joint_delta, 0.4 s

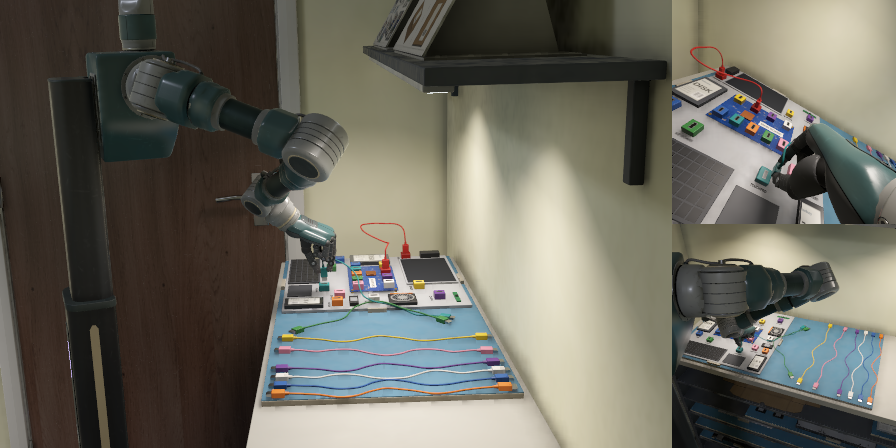R joints 68 45 -121 128 4 -85 132, 405 -108 79, 16 13 -98, 92 -37 11, 4, tips 14 34 125, 16 60 126, 7 45 63, -10 43 56, -22 42 51. Torso joints 856. Camera -209 -1780 593, 35 91 -23, 93 -37 -3

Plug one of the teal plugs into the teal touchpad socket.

R497500507496506511507496t501510497i502489497m500499501r500500501l500500500
